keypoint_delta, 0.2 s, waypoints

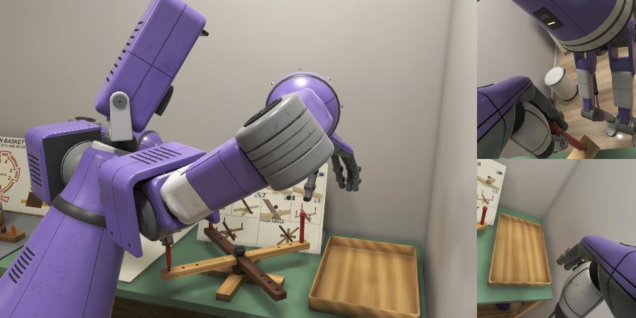R 182 318 935, 0 100 0, 76 0 65, 96, tips 15 -12 123, 21 106 124, 4 106 125, -13 107 122. L -186 532 1161, 3 100 1, -7 -1 100, 4, tips 15 -34 124, 24 -54 125, 6 -53 125, -10 -43 56. Base. Camera 699, 0 26 97, 100 0 0

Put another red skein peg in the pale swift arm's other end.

R500500500 L500507500500499496499499504t502489497i498506498m500504498r500501501 B500500500
